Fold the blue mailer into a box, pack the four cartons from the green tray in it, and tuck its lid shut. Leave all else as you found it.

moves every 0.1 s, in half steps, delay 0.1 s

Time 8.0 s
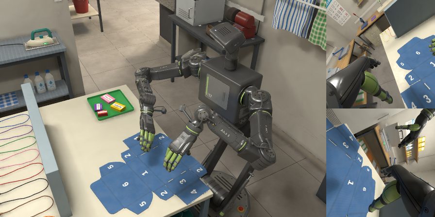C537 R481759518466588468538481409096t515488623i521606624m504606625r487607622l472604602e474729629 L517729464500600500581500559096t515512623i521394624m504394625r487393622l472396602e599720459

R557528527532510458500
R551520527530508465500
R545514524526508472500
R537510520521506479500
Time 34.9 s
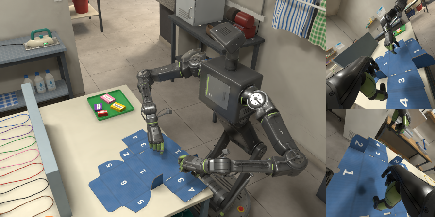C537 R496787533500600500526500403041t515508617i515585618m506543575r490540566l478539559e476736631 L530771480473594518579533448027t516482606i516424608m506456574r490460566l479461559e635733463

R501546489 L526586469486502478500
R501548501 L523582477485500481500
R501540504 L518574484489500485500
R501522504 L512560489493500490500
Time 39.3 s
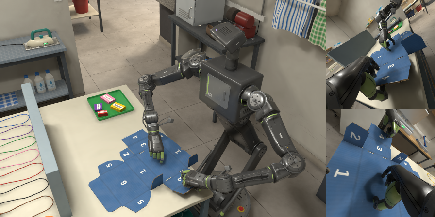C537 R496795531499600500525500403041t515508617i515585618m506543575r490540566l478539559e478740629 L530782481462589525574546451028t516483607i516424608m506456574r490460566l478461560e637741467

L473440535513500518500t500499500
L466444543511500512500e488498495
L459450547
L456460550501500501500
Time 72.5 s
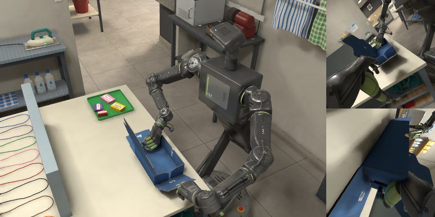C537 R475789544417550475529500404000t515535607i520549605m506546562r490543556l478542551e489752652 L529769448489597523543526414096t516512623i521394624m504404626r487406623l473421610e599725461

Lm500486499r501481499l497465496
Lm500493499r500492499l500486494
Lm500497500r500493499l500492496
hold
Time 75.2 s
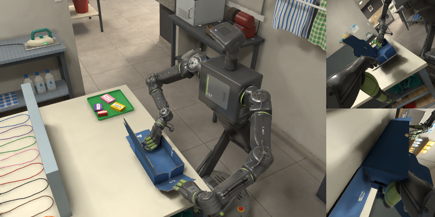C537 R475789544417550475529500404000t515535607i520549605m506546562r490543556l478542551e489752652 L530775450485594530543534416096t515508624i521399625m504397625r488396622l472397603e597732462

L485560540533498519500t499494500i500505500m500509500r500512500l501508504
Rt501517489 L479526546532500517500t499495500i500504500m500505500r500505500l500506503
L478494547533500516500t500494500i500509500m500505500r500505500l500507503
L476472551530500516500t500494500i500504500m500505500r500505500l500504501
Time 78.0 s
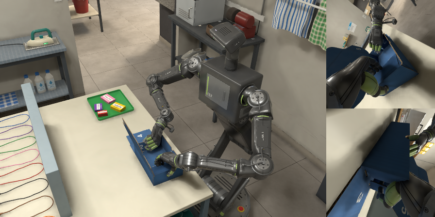C537 R475788543415547474529500404000t515535607i520549606m506546562r490543556l478542551e489752651 L504783498461592495545515412050t515484624i521419625m504419625r488422622l472420609e604740464

L499510493471496521500t500495500i500505500m500503500r500503500l500503500
L501510489475496526500i500506500l500503500
L501508486480498531500i500506500m500503500r500503500
L501508486487498533500t500497500m500503500l500503500e540510502
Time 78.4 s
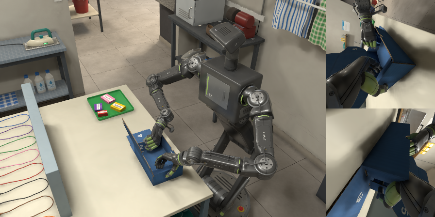C537 R475788544415547475529501404000t515535607i520549606m506546562r490543556l478542551e489752651 L503785496446581476546505411043t516479624i521421625m504422625r488425622l472424609e610741464

L501506483494496535500t500496500i500506500m500503500r500503500l500503500
L504504483498496534500i500506500r500503500l500503500
L504504486503498530500t500497499i500507499m500502500l500502500
L503502489504498523500t500497499i500508499m500502500r500502500l500502500
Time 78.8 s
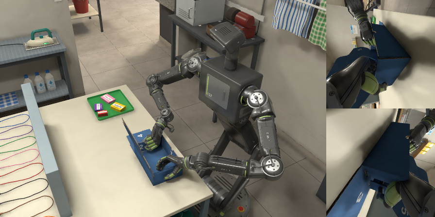C537 R475788543415547475529501404000t515535607i520549606m506546562r490543556l478542551e489752651 L503785494428564473545513412037t516476624i521422626m504425625r488429622l472427609e618743465

L502502490506496516500m500502500r500502500l500502500
Lt500497500i500508499m500502500
R503510503 L502500493500498503500t500496500i499509499m500502500
Lt500495500i499510499m500502500r500501500l500501500
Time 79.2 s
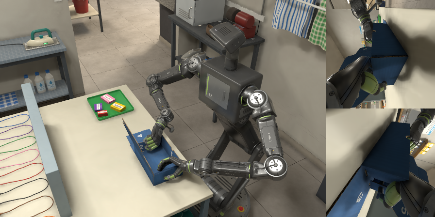C537 R475788543415547475529501404000t515535607i520549606m506546562r490543556l478542551e489752651 L503785493423558474545521413032t516472623i522424625m504428625r488431622l472429609e620743465

Lt500494499i499511499m500503500r500502500l500502500
Lt500494498i500511498m500504499r500503500l500503500
Lt500493498i500512498m500504499l500503500
L500500494t500492498i500512498m500504499r500503500l500503500
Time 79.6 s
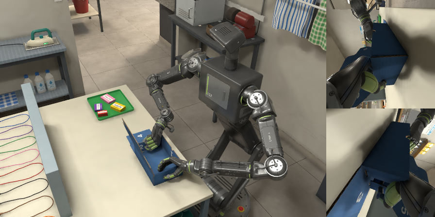C537 R475788543415547474529501404000t515535607i520549606m506546562r490543556l478542551e489752651 L503785493422557474545521413022t516467622i521428625m504432624r488434622l472432609e620743465

Lt501492498
Lt501491498i499510498m500503500
Lt501490497i499510498m500504500r500502500l501502500
Lt501489497i499510498
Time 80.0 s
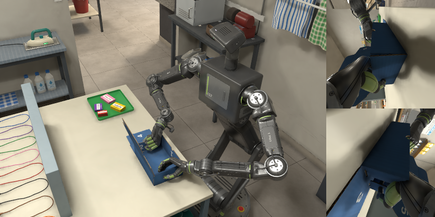C537 R475788543415546474529501404000t515535607i520549606m506546562r490543556l478542551e489752651 L503785492423558474545521413015t516464622i521433625m504434624r488436622l472434609e620743465

Lt502488496i499510498m500505499r500503500l500503500
Lt502486495i499511497m500506498r500503499
L496500498504502502500t502485495i500512497r500504499l500502500e506530516
L493502495510504505500t502484494i500512497m500506498l500502500e511552528
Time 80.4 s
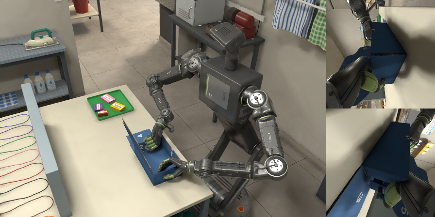C537 R475788543415546475529501404000t515535607i520549606m506546562r490543556l478542551e489752651 L503785492423558474545521413014t516464622i521435625m504436624r488437622l472437609e620745466

L495502494515504508500t502483493i500513496m500507498e510550529
L497502494516500509500t503481493i499513496r500505498e510544529
L499502496516498509500t504480492m500508497
L499500496518498508500t504480492i499514496m500509497
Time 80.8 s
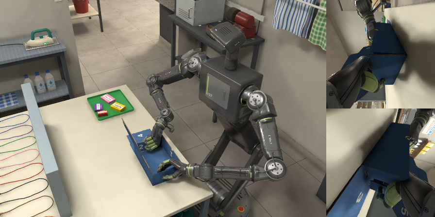C537 R475788544415546475529501404000t515535607i520548606m506546562r490543556l478542551e489752651 L502786492419555482541533415013t514463622i521436625m504435625r487435622l472439609e623755472

L499500496515500508500t505479491
Lt506478490i499514495m500510496
L499500496504498502500
L499498496t507477491r501509497
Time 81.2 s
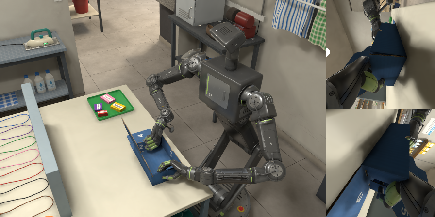C537 R475788544415546475529501404000t515535607i520548606m506546562r490543556l478542551e489752651 L502786492417554486539540417012t513463622i521436625m504435625r487433622l472439609e624760476

hold
hold
Ri503488490 L493496504492504488500t507480492i499512496m500509496r500507498
L490496509484508476500t503492497i500505498m500504498r500503499
L491498511482508471500t500500499i500499500m500499500r500498500l500499500
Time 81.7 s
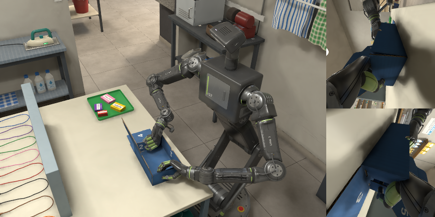C537 R475788543415546475529501404000t515535607i520548606m506547561r490543556l478542551e489752651 L501786492420558485540533415013t514464622i521437625m504436625r487435622l472439609e620752469

L495502512480506469500t499501500m500498501l500498500
L497506511482506468500i500499500m500497501
L495510507485504468500l500499500
L496512504488502465500t501497499m500501500
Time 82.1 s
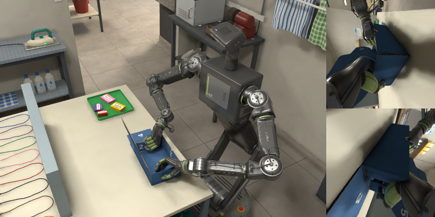C537 R475788543415546475529501404000t515535607i520548606m506547561r490543556l478542551e489752651 L500787493434572479541512410020t512468623i521433626m504434625r487433622l472437609e610739463

L496514504491500465500t502495499e448476496
L497512503496500469500i500503500
L499510501501500475500t503501501i500503500r500507499
L501510499504500486500t504490498i500509498m500503499
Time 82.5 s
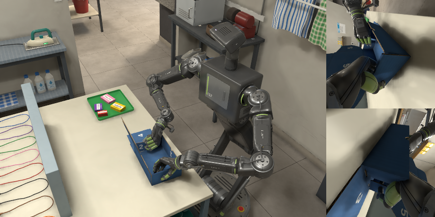C537 R475788544415546475529501404000t515535607i520548606m506547561r490543556l478542551e489753651 L500789493452584475542497409021t512469623i521432626m504434625r487433622l472437609e601735463

L504510496503500495500t505477492i499515495m500506497
L506506492508500500500t505469487i499519494m500508497r500502500
L508506491515500505500t504470487r500504499
L508504491522500510500t504472488i500518494m501508498l500501500
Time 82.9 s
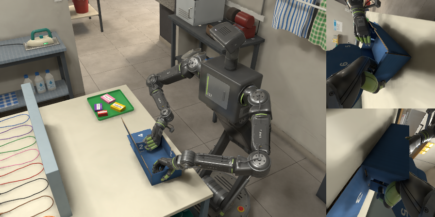C537 R475788544415546475529501404000t515535607i520548606m506546561r490543556l478542551e489753651 L500790493454587480542501409018t513467623i520433625m504435625r487438622l472437609e602736463

L508504491526500511500m501509497r501506498
L506502489528500513500t505474489
L505502490529498514500t505475490r501508497
L505500493522498513500l501503499
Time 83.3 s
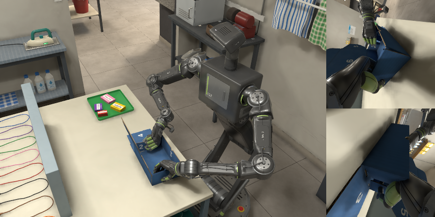C537 R475788543415546475529501404000t515535607i520548606m506546561r490543556l478542551e489753651 L500790492447585497540521411014t512464622i521436625m504435625r487436622l472436609e607743465

L503498495514498506500i499513496r501509497
hold
Lt505478491i499510496
L500498497503498503500
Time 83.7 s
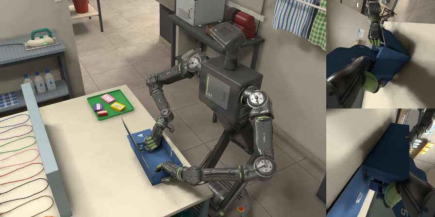C537 R475788543415546475529501404000t515535607i520548606m506546561r490543556l478542551e489753651 L501790492444583503539530413009t512463622i521439624m504438625r488436622l472434609e608745466

hold
Li500509497
Rt500517489
L499498499500498500500t505481493i500507498m500505498
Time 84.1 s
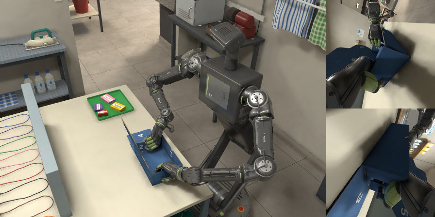C537 R475788543415546475529501404000t515535607i520548606m506546561r490543556l478542551e489753651 L501790492444583503539530413009t512463622i521440624m504438625r488436622l472434609e608745466

L496500501492498491500t505484494i500506498m500504498
L493500504483500483500t504487495i500504498m500503498r500508497
L493504507477502480500t503489497i500503499m500503499r500507497l500504499e462460488
L493506507477500480500t503490497m500502500r500505498
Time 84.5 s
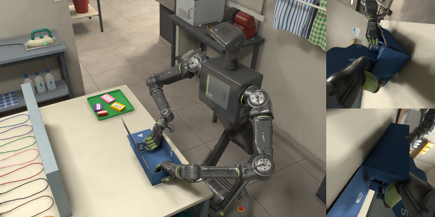C537 R475788543415546475529501404000t515535607i520548606m506546561r490543556l478542551e489752651 L500790492453588493540515410010t513463622i521439624m504438624r488439621l473438609e603739464

L494508505476500479500t502488496i500504499l499501500
L494512505474500477500t502487496r500503499l500499501
L495514507477498477500t501486496i500506499m500504499
L495514507480498480500t502482494i499509498l501500500
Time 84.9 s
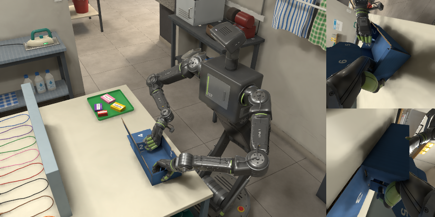C537 R475788543415546475529501404000t515535607i520548606m506546561r490543556l478542551e489752651 L500790492465591478541494409010t514464622i521438624m504439625r487441620l472438609e594732463

L497512503487500488500t502476490i499512496m500506498l500501500
L501512499496500496500t503474489
L503510497505500506500t502473488i500513496
L503510497509502516500l500501500
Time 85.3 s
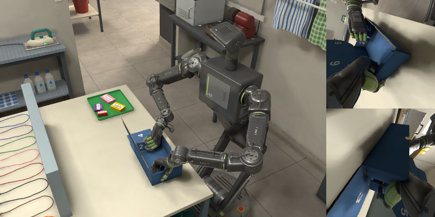C537 R475788543415546475529501404000t515535607i520548606m506546561r490543556l478542551e489753651 L500790492471591472542485410007t514462622i521440624m504441624r487442619l473438609e593731464

L504508502510502520500t502477490m500505498r501502500
L504506502512502519500l500501500
L504506502512502519500
L504506502512500522500m501507497r500505498l500501500
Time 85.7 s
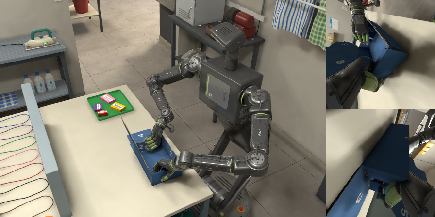C537 R475788543415546475529501404000t515535607i520548606m506546561r490543556l478542551e489753651 L500791491458588479542498409004t513460622i521441625m504440624r488440621l473439609e601735463

L503504503512500522500
L504502502512500522500
L504502502513498521500
L503500500512498516500t504479491r501507497l501504499
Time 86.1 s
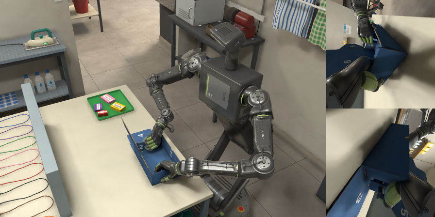C537 R475788543415546475529501404000t515535607i520548606m506546561r490543556l478542551e489753651 L500791491445583486541512410004t512460622i521442624m504440625r487439621l472437610e607740464

L501500501508498512500
Le506504500
Re504506502
hold
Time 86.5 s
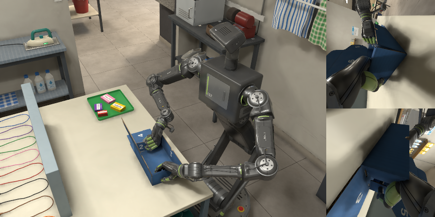C537 R475788543415546475529501404000t515535607i520548606m506546561r490543556l478542551e489752651 L501791491441580490541518411004t511460622i521442624m504440625r488438621l472436610e609741464

hold
L500498503487498509500t504481492i499507497m500506497l502506498
L501496507472496514500t504485494i499505498m500505498
L502494509467496517500t503488496i499504499m500504498r500507497l502505499
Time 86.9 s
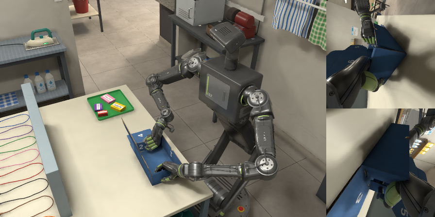C537 R475788543415546475529501404000t515535607i520548606m506546561r490543556l478542551e489752651 L501791491439578483541513410004t512460622i521442624m504440625r488439621l473437609e610739463

L502494509466498519500t502490496i500503499r500505498l501502500
L501496510466502519500t501490497i500503499m500503499
L501498510467502517500t499490496i500502499m500502499l498499500
L501510507468502507500t498490497m500501500r500502500
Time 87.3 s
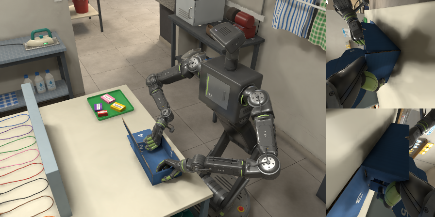C537 R475788543415546474529501404000t515535607i520548606m507546561r490543556l478542551e489752651 L500790492431564465541495409006t516462623i521442624m504442624r488442620l474440609e611741464

L501524507475502499500t497490496i500501500
L501530504483500499500t496490496i500502499r500498501
L503534503491500502500t501489496i499504499
L501536501r500499501
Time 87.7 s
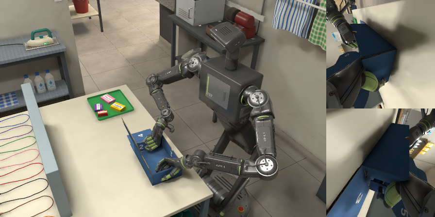C537 R475788544415546475529501404000t515535607i520548606m507546561r490543556l478542551e489752651 L500791492433560457541482411007t513464623i521442624m504442624r488442620l472439609e610743465

L503538500r500499501
hold
L501538499r500501500
hold
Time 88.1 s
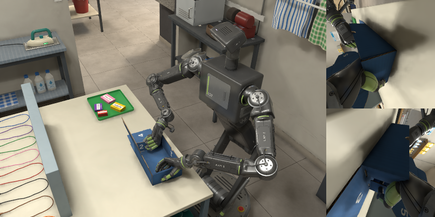C537 R475788544415546475529501404000t515535607i520548606m507546561r490543556l478542551e489752651 L500791493433561457541482411007t513465623i520443624m504442624r488442621l472439609e609743465

hold
L503540497
L503544497t503491498i500501500
L503546497t501497499
Lt500501500i500499500m500499500r500499500l500499500
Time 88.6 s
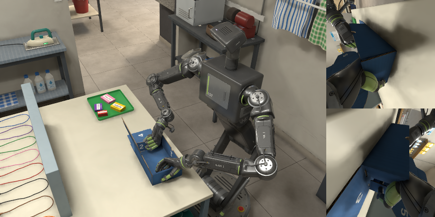C537 R475788544415546475529501404000t515535607i520548606m507546561r490543556l478542551e489752651 L500791493434562458541482410009t512467624i520444624m504442624r488443621l472439609e608743465

L502544496t500501500i500498500m500498500r500498500l500498500
hold
hold
hold
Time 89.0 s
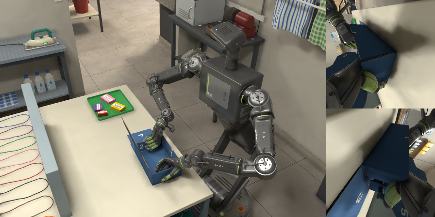C537 R475788544415546475529501404000t515535607i520548606m507546561r490543556l478542551e489752651 L500792493434563459539482410014t512470624i520442624m504440624r488441621l472437609e608742465

Lt501497499
L502544490
Lt501496499
L502546490t502496499
hold
L502548490t502495499
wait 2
Rt499509495i501493495 L502536493t502495499
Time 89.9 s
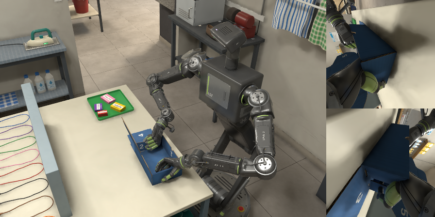C537 R475788544415546475529501404000t515535607i520548606m507546561r490543556l478542551e489752651 L500792493434563458539482410013t512469624i520442624m504440624r488441621l472437609e608742464

Rt499500500i500499500m500500501 L503526495t503499500i501501501m500503501r500504501l500504500
Rt500498500i499502501 L503518495t503501500
R499508501497498505500t500496500i499505501 L502510496t502501501i501502501m500503501r500504500l500504500
R501492507502496496500t500491499i498516501m500498503r500499502l500499501 L502510496i500504500m500505500r500506500l500504500
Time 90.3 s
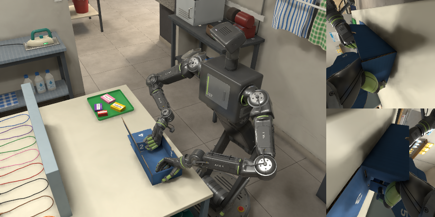C537 R476788543415546474529500404001t515532608i519550607m506547562r490543556l478542551e489752651 L500791493434562458540482410012t515470624i521443625m504443625r488444622l472441609e609743465

R508470512505492485500t500480500i497526501m500497508r500497503l501497503 Li500504500m500505500l500504500
R513450515507488478500t500479501i497522500m500497509r500499505l501498505 Li500505500m500505500l500504500
R516446518510488472500t501491499m500499508r500499503 Lt500495499i500501500m500500499l500505500
R512452522512490468500t501501498m500500505r500501505l500500502 Lt501489497i499503498m500500498
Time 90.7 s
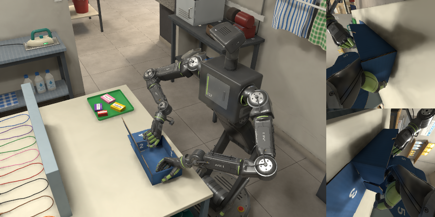C537 R478780547426561471537501407032t515512608i516575607m507543571r490541560l479539555e484741655 L500791493432560458540482410009t515471625i521445626m504447626r488449622l472446609e609743465

R506460527512490465500t501505498r500499505l500500502 Lt501484496i499505497m500501498r500501500
R498472537512494465500r500499505 Lt501486496i499507497m500502499
R491484543511496464500m500500501l500500502 Lm500503499r500503499
R483494547512498462500l500500502 Lt501489497i500508497
